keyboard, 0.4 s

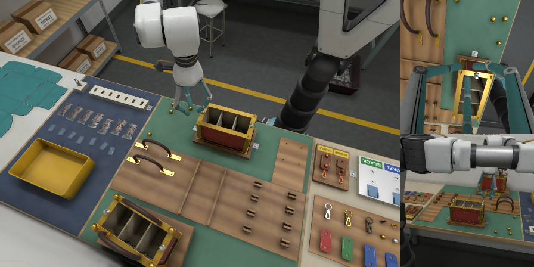R -48 577 443, 0 100 0, 66 0 75, 27, tips 0 -20 199, 17 10 200, -17 10 199. Base. Camera 740, -3 86 52, 100 4 0

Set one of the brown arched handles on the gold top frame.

> a73 f25 s37 q11
